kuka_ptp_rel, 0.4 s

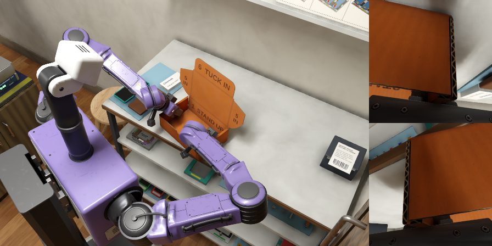R joints 102 36 70 120 -101 -85 116, 516 -72 29, 60 2 -80, -3 100 1, 14. L joints 115 47 57 127 -103 -77 115, 506 153 29, 59 2 -80, -4 100 -1, 13. Torso joints 664. Base. Camera -91 -623 1131, 40 49 -77, 77 -63 0

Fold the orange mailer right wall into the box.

R: PTP_REL {A1 2.24, A2 1.26, A3 3.15, A4 -4.23, A5 5.35, A6 1.46, A7 -8.37}
R: GRIP(31.5)
L: PTP_REL {A1 -1.12, A2 -3.53, A3 1.08, A4 -6.40, A5 1.67, A6 2.70, A7 -3.30}
L: GRIP(3.6)
